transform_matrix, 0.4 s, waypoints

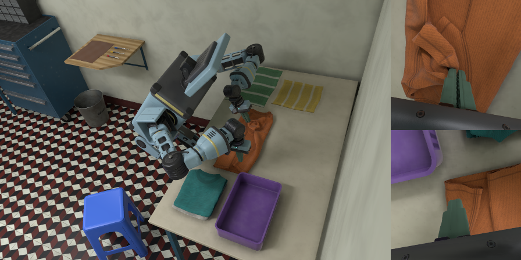R 520 -234 883, 9 0 -100, -100 1 -9, 0. L 440 92 821, 40 0 -92, -92 1 -40, 2. Base. Camera 909 -1165 2118, -39 59 -70, 89 43 -13
right matrix: -0.012 -0.996 0.087 0.520 -1.000 0.012 -0.001 -0.234 0.000 -0.087 -0.996 0.883; gripper: 0.000
left matrix: -0.007 -0.916 0.401 0.440 -1.000 0.007 -0.001 0.092 -0.002 -0.401 -0.916 0.821; gripper: 0.002
base: 0.000 0.000 0.000

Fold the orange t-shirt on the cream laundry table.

left matrix: -0.007 -0.916 0.401 0.444 -1.000 0.007 0.000 0.093 -0.003 -0.401 -0.916 0.830; gripper: 0.001
